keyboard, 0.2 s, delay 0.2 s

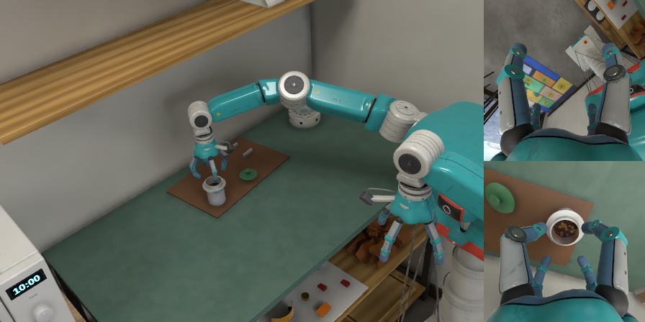R -214 973 1296, 0 100 1, -94 1 -34, 70, tips 0 -41 123, 42 0 123, 0 42 123, -41 0 123. L 252 765 729, 0 100 0, -57 0 82, 126, tips 0 73 123, 73 0 123, 0 -73 123, -73 0 123. Base. Camera 1109, -7 59 81, 99 12 0

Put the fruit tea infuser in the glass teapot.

R> r1
